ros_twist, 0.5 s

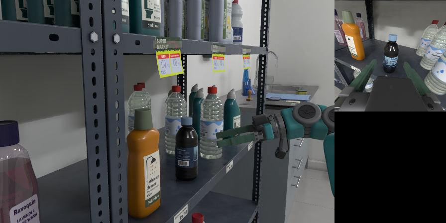R 320 -154 991, 90 36 -26, 37 -93 0, 80. Camera 43 653 1224, 48 -86 -18, -87 -49 0

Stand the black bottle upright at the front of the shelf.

twist: {linear: {x: -0.023, y: -0.012, z: 0.007}, angular: {x: 0.00, y: 0.00, z: 0.00}}
gripper: {position: 0.080}
